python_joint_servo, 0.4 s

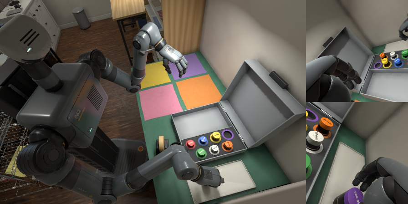R joints 20 14 -21 100 2 -79 25, 617 -170 830, 1 -7 -100, 100 3 0, 48, tips 16 15 124, 26 79 125, 6 79 124, -13 40 66. L joints 19 17 16 144 41 -115 0, 462 257 1059, 16 -7 -98, -89 42 -17, 48, tips 16 -15 123, 26 -79 125, 6 -80 125, -15 -79 121. Torso joints 621. Base. Camera 495 -309 1599, -18 57 -80, 98 13 -13
right.servo_j([0.341, 0.252, -0.362, 1.740, 0.033, -1.384, 0.437])
right.gripper.move(0.048)
right.move_thumb(0.016, 0.015, 0.124)
right.move_index(0.026, 0.079, 0.125)
right.move_middle(0.006, 0.079, 0.124)
right.move_ring(-0.013, 0.040, 0.066)
left.servo_j([0.325, 0.298, 0.272, 2.512, 0.721, -2.009, -0.003])
left.gripper.move(0.048)
left.move_thumb(0.016, -0.015, 0.123)
left.move_index(0.026, -0.079, 0.125)
left.move_middle(0.006, -0.080, 0.125)
left.move_ring(-0.015, -0.079, 0.121)
torso.move(0.621)
base.move(0.000, 0.000, 0.000)

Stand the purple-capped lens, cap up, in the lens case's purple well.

right.servo_j([0.341, 0.252, -0.361, 1.739, 0.033, -1.382, 0.437])
right.gripper.move(0.019)
right.move_thumb(0.017, 0.025, 0.124)
right.move_index(0.026, 0.067, 0.125)
right.move_middle(0.006, 0.069, 0.124)
left.move_middle(0.006, -0.079, 0.125)
